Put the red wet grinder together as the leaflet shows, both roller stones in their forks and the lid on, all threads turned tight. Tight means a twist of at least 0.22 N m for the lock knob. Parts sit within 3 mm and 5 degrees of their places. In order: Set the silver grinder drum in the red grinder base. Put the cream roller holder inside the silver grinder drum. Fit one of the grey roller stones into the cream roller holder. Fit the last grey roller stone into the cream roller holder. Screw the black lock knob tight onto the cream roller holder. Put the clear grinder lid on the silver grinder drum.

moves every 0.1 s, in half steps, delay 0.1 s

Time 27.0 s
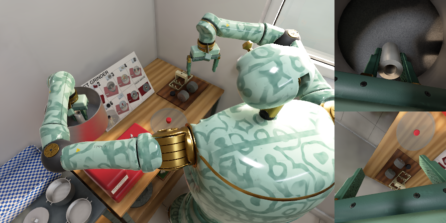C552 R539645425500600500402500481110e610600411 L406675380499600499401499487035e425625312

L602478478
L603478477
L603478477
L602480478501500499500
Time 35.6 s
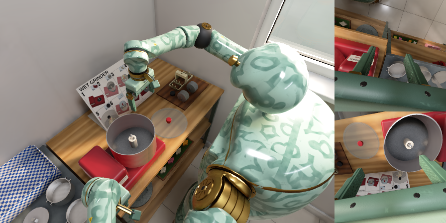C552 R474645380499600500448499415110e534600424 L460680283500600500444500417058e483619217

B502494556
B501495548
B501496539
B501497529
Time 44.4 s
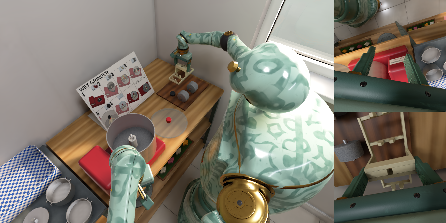C552 R524706509500600500421500561086e578631465 L475666300500600500407500464058e479634231

R459442416
R454456404
R453462403
R453462403
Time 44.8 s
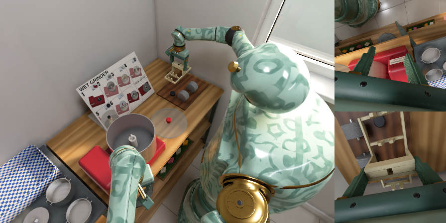C552 R516693494500600500421500561086e582626466 L475666300500600500407500464058e479634231

R453462403
R451460401
R451462401
R451462401500500500500
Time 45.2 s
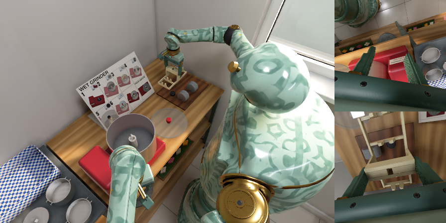C552 R507686474500600500421500561086e579625466 L475666300500600500407500464058e479634231

R453462403
R453462403
R452462406
R452462406
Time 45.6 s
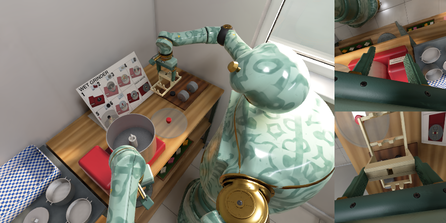C552 R497678453500600500421500561086e569624465 L475666300500600500407500464058e479634231

R454462404
R453464403
R453466403
R453474403
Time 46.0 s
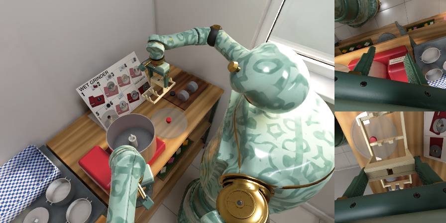C552 R488671433500600500421500561086e554622460 L475666300500600500407500464058e479634231

R453480400
R453490400
R451494398
R450498400
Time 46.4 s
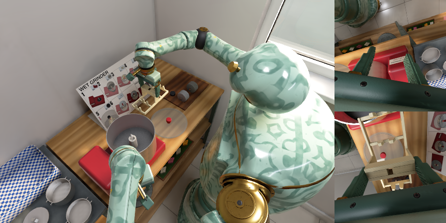C552 R478667412501600500421501561086e538620451 L475666300500600500407500464058e479634231

R450498400500502503500
R453498400
R453498400
R453502403
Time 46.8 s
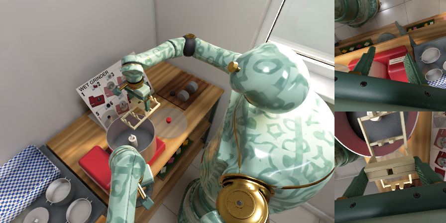C552 R468666391500600500421500562086e523620437 L475666300500600500407500464058e479634231

R456504410
R467508430
R477508454
R488506478
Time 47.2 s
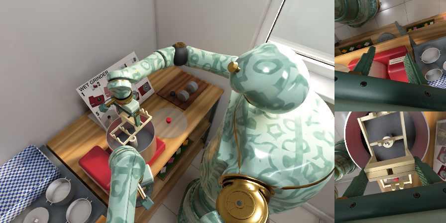C552 R459667373500600500421500562086e513620421 L475666299500600500407500464058e479634231

hold
R501500501500500500500
hold
R501500501
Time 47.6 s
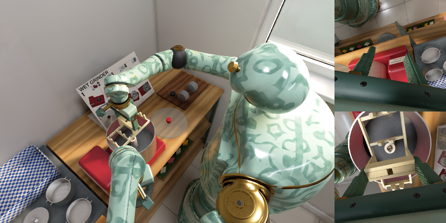C552 R457668370500600500421500562086e512620418 L475666300500600500407500464058e479634231

R503512500
R503526500
R503540500
R503546500
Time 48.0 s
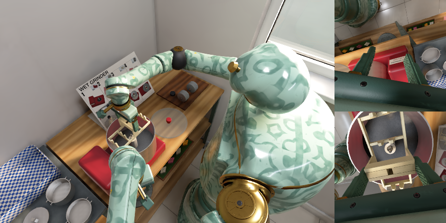C552 R458671370500600500421500562086e512622418 L475666299500600500407500464058e480634230

R503550500
R501550499e503538497
R501542499
R500532500
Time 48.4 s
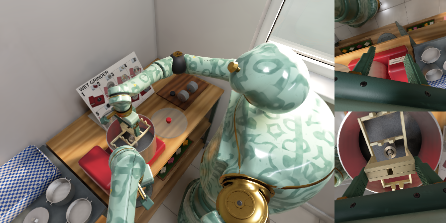C552 R458682370500600500421500562086e512629418 L475666299500600500407500464058e480634231

R500516500
hold
R503498500
hold
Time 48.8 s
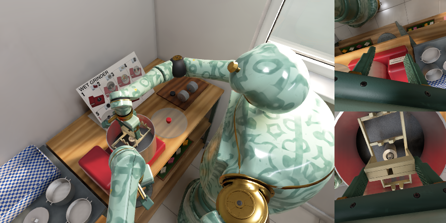C552 R457686370500600500421500562086e512632417 L475666299500600500407500464058e479634231

R500500500
R500508500
R501518499500498500500
R501524499
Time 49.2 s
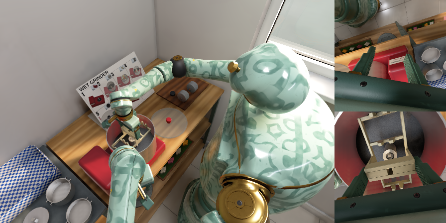C552 R457687370500600500421500562086e513632417 L475666299500600500407500464058e479634231

R501524499
R501522499
R501522499
R500522500
